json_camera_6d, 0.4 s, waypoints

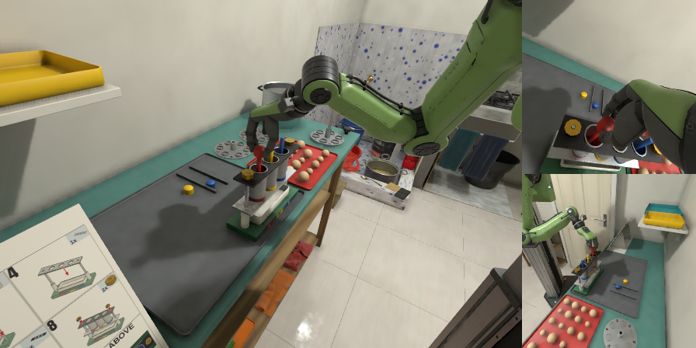R -2 -59 661, -15 82 56, -67 -50 55, 21, tips 14 28 124, 24 64 126, 7 64 126, -10 43 56. Base. Camera 545, 7 -83 -55
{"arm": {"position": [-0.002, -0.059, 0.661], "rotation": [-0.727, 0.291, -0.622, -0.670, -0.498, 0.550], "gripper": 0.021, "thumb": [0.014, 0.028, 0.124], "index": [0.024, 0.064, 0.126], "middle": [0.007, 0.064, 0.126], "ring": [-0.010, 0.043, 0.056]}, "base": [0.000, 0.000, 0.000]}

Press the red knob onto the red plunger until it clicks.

{"arm": {"position": [-0.002, -0.051, 0.666], "rotation": [-0.712, 0.297, -0.636, -0.685, -0.490, 0.538], "gripper": 0.006, "thumb": [0.017, 0.051, 0.117], "index": [0.022, 0.051, 0.122], "middle": [0.006, 0.052, 0.120], "ring": [-0.010, 0.043, 0.056]}, "base": [0.000, 0.000, 0.000]}
